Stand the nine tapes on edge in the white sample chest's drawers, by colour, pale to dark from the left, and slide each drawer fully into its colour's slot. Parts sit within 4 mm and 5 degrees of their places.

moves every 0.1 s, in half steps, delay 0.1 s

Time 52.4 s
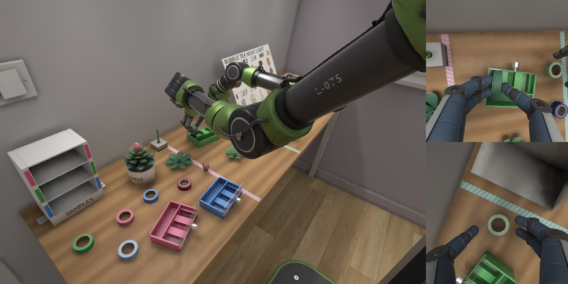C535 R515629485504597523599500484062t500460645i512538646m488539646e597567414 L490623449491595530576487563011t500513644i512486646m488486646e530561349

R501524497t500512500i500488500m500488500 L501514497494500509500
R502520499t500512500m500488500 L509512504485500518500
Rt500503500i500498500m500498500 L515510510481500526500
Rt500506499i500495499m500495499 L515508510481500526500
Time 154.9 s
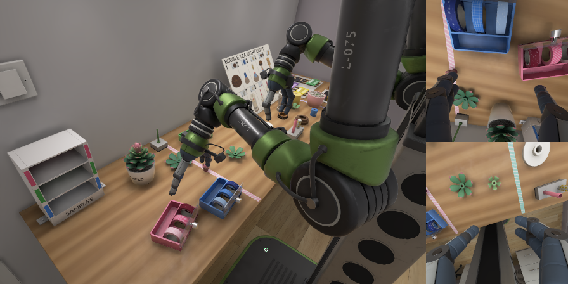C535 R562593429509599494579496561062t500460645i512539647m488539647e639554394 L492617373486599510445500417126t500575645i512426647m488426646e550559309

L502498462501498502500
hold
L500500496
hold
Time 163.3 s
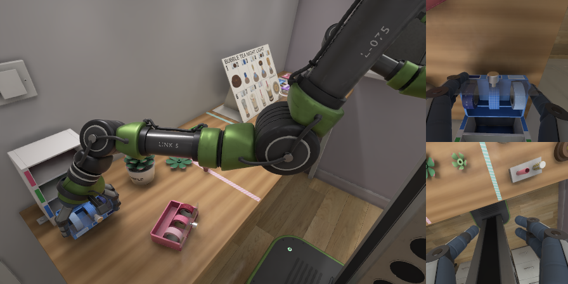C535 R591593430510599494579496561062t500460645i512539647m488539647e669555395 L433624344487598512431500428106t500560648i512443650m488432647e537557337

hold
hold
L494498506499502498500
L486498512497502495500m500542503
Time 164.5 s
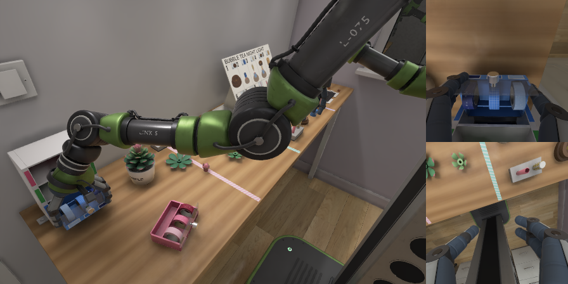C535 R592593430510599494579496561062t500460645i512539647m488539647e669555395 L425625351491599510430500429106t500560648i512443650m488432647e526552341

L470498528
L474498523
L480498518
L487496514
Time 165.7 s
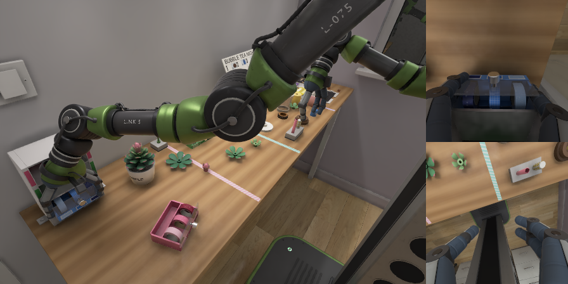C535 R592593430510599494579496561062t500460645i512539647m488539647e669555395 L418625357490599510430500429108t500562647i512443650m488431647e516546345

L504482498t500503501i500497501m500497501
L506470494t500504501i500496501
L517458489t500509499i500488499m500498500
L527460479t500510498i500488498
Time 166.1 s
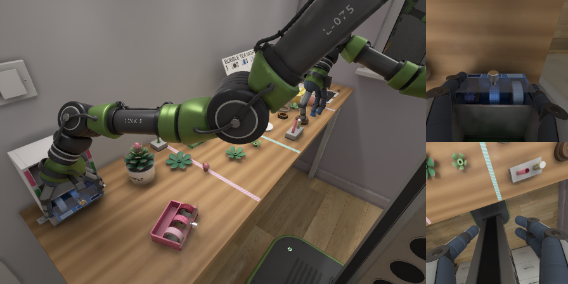C535 R591593430510599494579496561062t500460645i512539647m488539647e669555395 L418622357490599510430500429116t500566648i512439650m488428648e517547344

L539474463500498500500t500507498i500490497
L542492448501496502500
L523512437504492503500t500501499i500497498m500499499
L496522438505488504500m500499500
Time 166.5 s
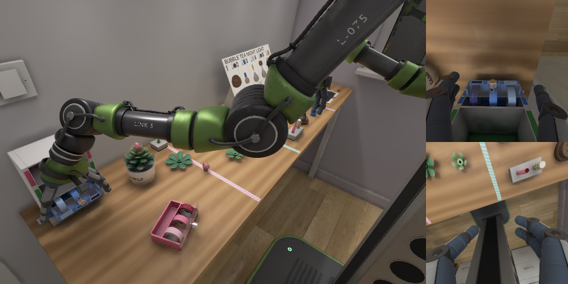C535 R592593430510599494579496561062t500460645i512539647m488539647e669555395 L423619350489599510431500428126t500574646i512428648m488427647e525551341

L469520455505488504500
L455512479502490504500
L457506501
L463500516
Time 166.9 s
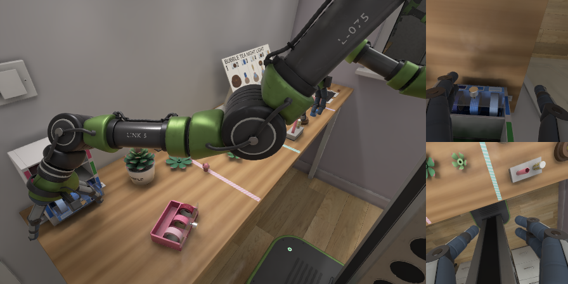C535 R591593430510599494579496561062t500460645i512539647m488539647e669555395 L418622344487598512435500424126t500575646i512426647m488426647e522550339

L473498521
L477496521
L483496518
L484496513
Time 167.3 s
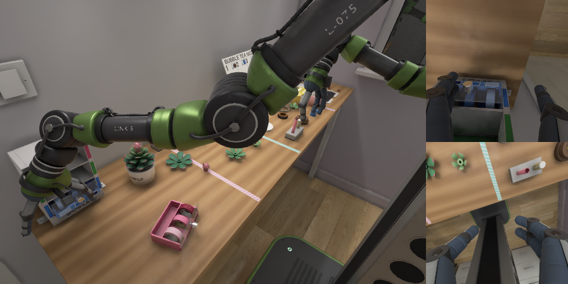C535 R592593430510599494579496561062t500460645i512539647m488539647e669555395 L413622347486598511436500423126t500575646i512426647m488426647e514545341

L488498511
L490498510
L493498508
hold
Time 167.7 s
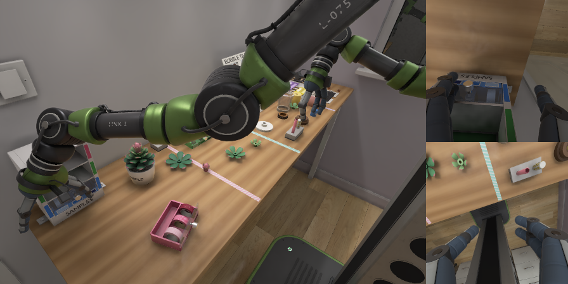C535 R592593430510599494579496561062t500460645i512539647m488539647e669555395 L411622349487598511436500424126t500575646i512426647m488425647e512543342

L497496504501498502500m500501500
hold
hold
hold
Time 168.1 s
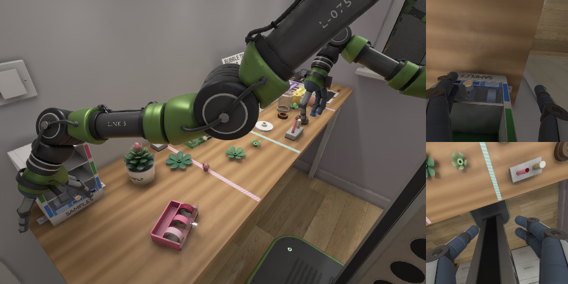C535 R592593430510599494579496561062t500460645i512539647m488539647e669555395 L411622349487598512435500424126t500575646i512426647m488426646e511543342

Lm500501500
hold
hold
hold
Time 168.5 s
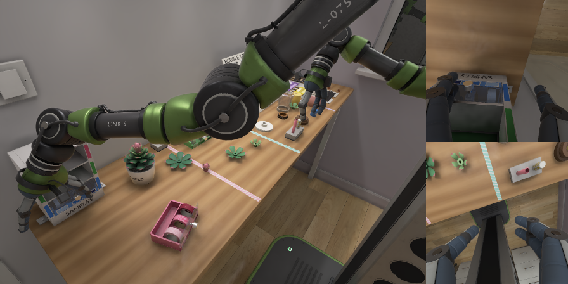C535 R592593430510599494579496561062t500460645i512539647m488539647e669555395 L411622349487598512435500424126t500575646i512426647m488426646e511543342

hold
hold
hold
hold
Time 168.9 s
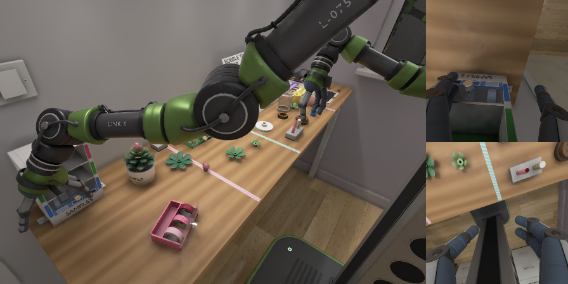C535 R592593430510599494579496561062t500460645i512539647m488539647e669555395 L411622349487598512435500424126t500575646i512426647m488426646e511543342

hold
Lm500501501
hold
hold
hold
Lm500502501
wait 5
Lm500502500
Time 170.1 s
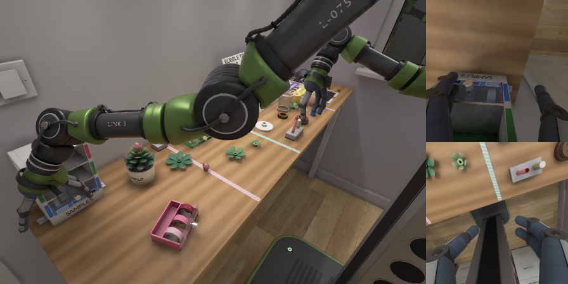C535 R592593430510599494579496561062t500460645i512539647m488539647e669555395 L411622349487598512435500424126t500575646i512426647m488426647e511543342

hold
hold
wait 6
Lm500500501
L501496502
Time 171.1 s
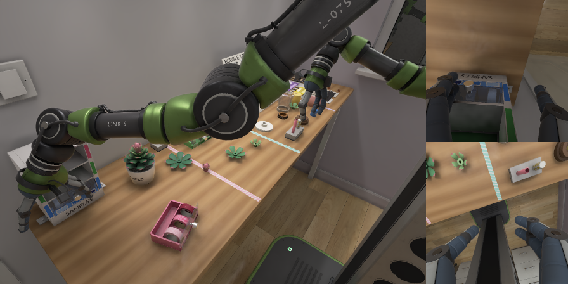C535 R592593430510599494579496561062t500460645i512539647m488539647e669555395 L411622349487598512435500424126t500575646i512426647m488427646e511543342

L512496493
L525494484
L545492478500498500500
L564486479500500500500
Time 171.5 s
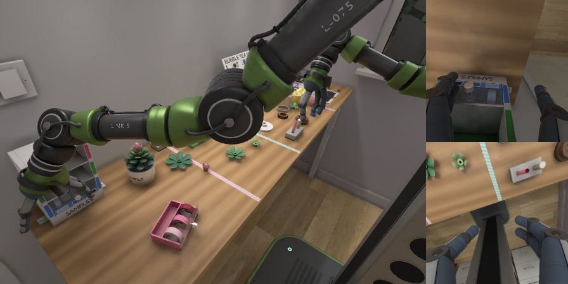C535 R591593430510599494579496561062t500460645i512539647m488539647e669555395 L413622348486598512436500423126t500575646i512426647m488426647e514545341

L584474495500502500500m500500499
L600464516500504500500
L611458540m500499499
L613456557500504500500
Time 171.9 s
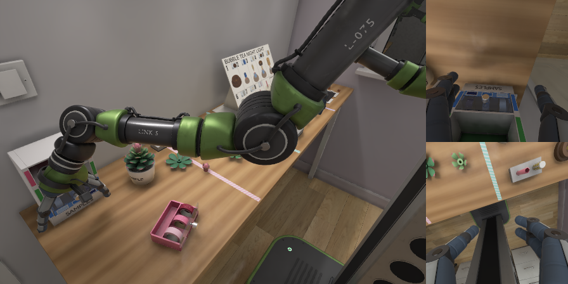C535 R592593430510599494579496561062t500460645i512539647m488539647e669555395 L429617348486598512435500424126t500575646i512426647m488427647e533555339

L612458569500504500500
L609462575
L604468582499504498500
L600472587
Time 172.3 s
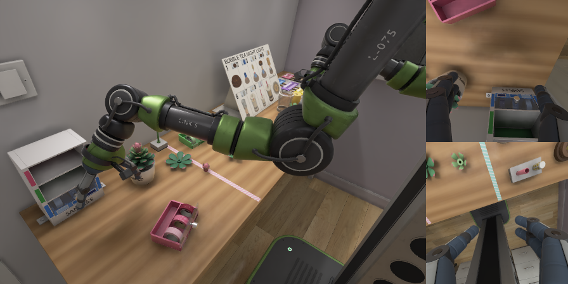C535 R592593430510599494579496561062t500460645i512539647m488539647e669555395 L445611359486598512433499425126t500575646i512426647m488426646e545559339

L596476593501504497500
L594478597
L589482602502504499500
L587486605
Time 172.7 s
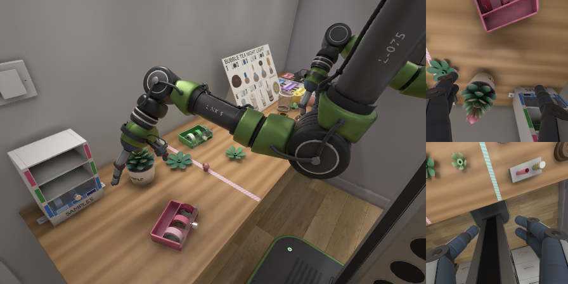C535 R592593430510599494579496561062t500460645i512539647m488539647e669555395 L463607377487598512432500427126t500575646i512426647m488426646e556561339

L581490608
L579494612502502499500
L574498615
L570502617502504499500
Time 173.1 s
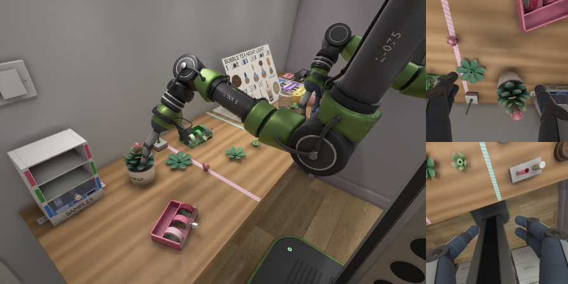C535 R592593430510599494579496561062t500460645i512539647m488539647e669555395 L476606395486598512431500428126t500575646i512426647m488426646e558561342

L566506617
L564510618
L560512620
L557516622
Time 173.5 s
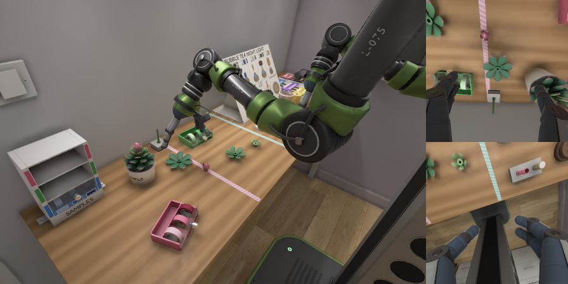C535 R592593431510599494579496561062t500460645i512539647m488539647e669555395 L485607413487598513430500428126t500575646i512426647m488426646e556560348

L552520622
L548524622
L541528614
L535530602
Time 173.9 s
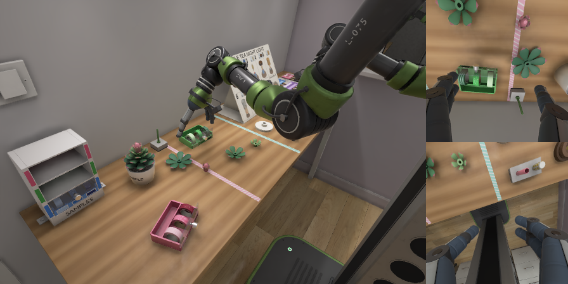C535 R592593431510599494579496561062t500460645i512539647m488539647e669555395 L494611434487598512430500428126t500575646i512426647m488426646e553557361

L525530575
L516528550
L509518525
hold
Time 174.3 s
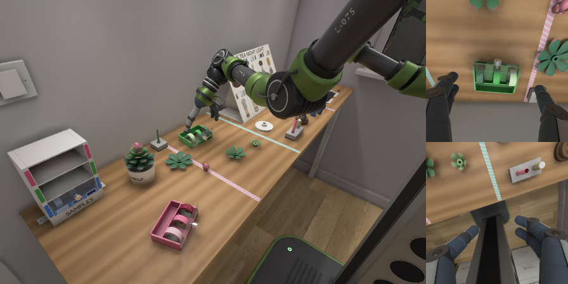C535 R592593431509599494579496561062t500460645i512539647m488539647e669555395 L498616447487598513430500428126t500575646i512426647m488426646e551552372

L502500499500500500500
hold
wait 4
L498500496
hold
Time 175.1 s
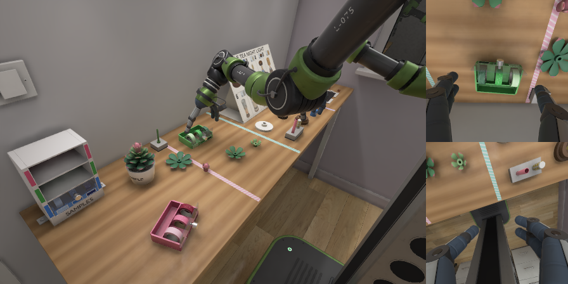C535 R592593431509599494579496561062t500460645i512539647m488539647e669555395 L498617447487598512430500429126t500575646i512426647m488426646e551551374

hold
hold
L501500497
L501510497
L501522497
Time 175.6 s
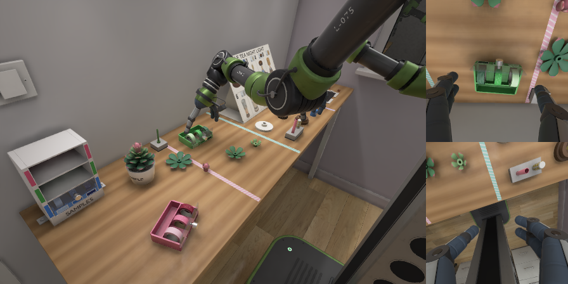C535 R592593431509599494579496561062t500460645i512539647m488539647e669555395 L498617447487598512430500429126t500575646i512426647m488426646e551551374

L499536498
L499544498
L501548497
L501548497
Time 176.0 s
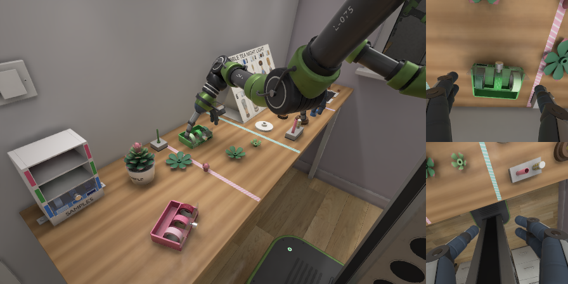C535 R592593431509599494579496561062t500460645i512539647m488539647e669555395 L497623447487598512430500429126t500575646i512426647m488426646e550550375

L501540497
L501534497t500496500i500504500m500505500
L499526498t500488500i500512500m500513500
L501522497t500490500i500512500
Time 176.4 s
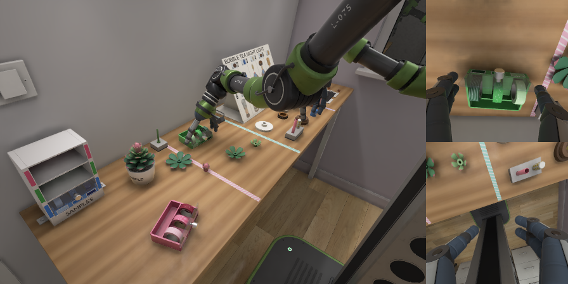C535 R592593431509599494579496561062t500460645i512539647m488539647e669555395 L497630447487598512430500428126t500573646i512429647m488429647e549549377

Lt500495503i500503502m500503502
L501508497t500483506i500511505m500510505
Lt500468506i500522506m500522506
Lt500467504i500526505m500526505
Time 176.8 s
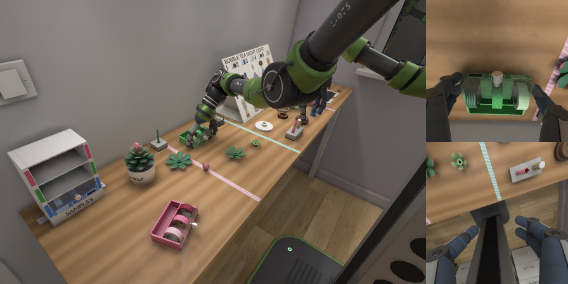C535 R592593431509599494579496561062t500460645i512539647m488539647e669555395 L497632447487598512430500429114t500565648i512434648m488434648e549548378

Lt500467502i500528503m500529503
L502500499
L502488499i500528503m500530503
L501470497
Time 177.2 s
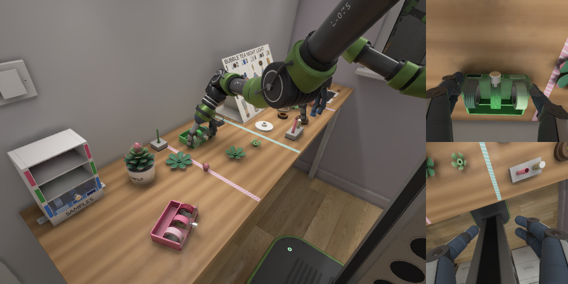C535 R592593431509599494579496561062t500460645i512539647m488539647e669555395 L497632447487598513430500429112t500563648i512435649m488434648e549548378

L500450491
L500436479
L500426459
L499420439i500519502m500533503
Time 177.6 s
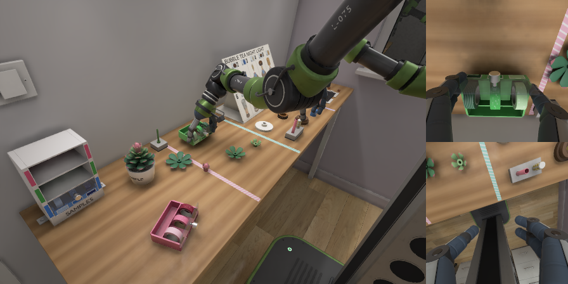C535 R592593431509599494579496561062t500460645i512539647m488539647e669555395 L497625445487598512430500429108t500562648i512441650m488433648e551552372

L496422418
L494428401
L491438391
L488446386
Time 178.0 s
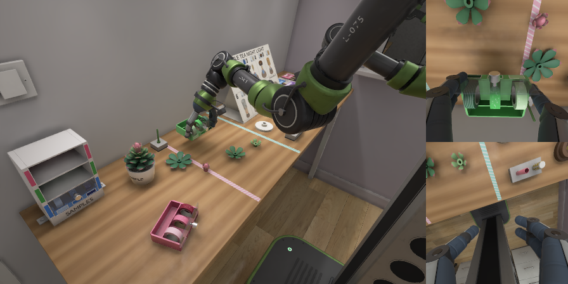C535 R592593431509599494579496561062t500460645i512539647m488539647e669555395 L497614434487598513430500429108t500562648i512441650m488434648e554557362

L484454382
L481460381
L476466381
L474470380
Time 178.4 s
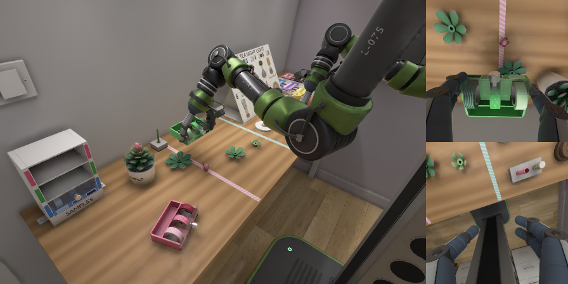C535 R592593431509599494579496561062t500460645i512539647m488539647e669555395 L494605415487598513430500429108t500562648i512441650m488434648e559561347

L469476380
L465480380
L458484381
L455486383
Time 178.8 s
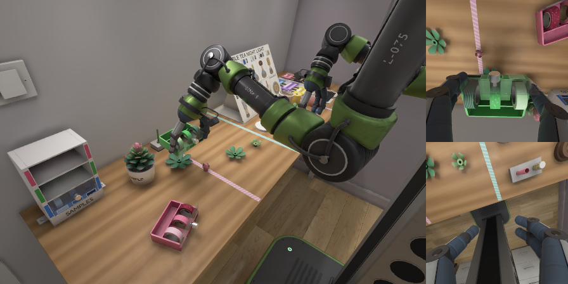C535 R592593431510599494579496561062t500460645i512539647m488539647e669555395 L488601392488598513430500429108t500562648i512441650m488434648e565562335

L450490386
L444494389
L436500391
L430504397
